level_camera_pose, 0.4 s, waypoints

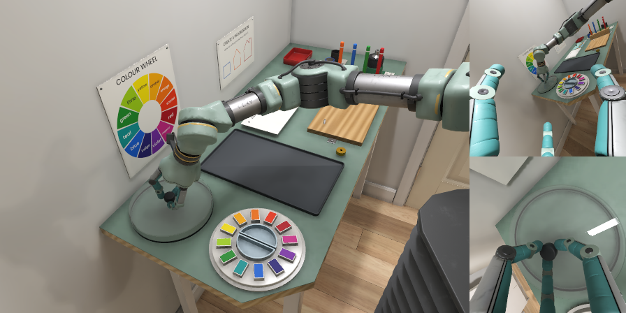R -196 615 565, -42 91 4, 90 42 -8, 23, tips 0 -17 146, 19 10 146, -17 9 146. L 50 409 122, -23 7 97, 97 4 23, 142, tips 0 82 147, 71 -41 147, -71 -41 147. Base. Camera 1460, -4 66 75, 100 6 0
R451654391458591504590542492023t500500500i500500500m500500500 L513602280477507597597504523142t500500500i500500500m500500500 B500500500

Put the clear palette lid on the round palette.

R454644390458591504590542492008t500511495i484491492m517491491
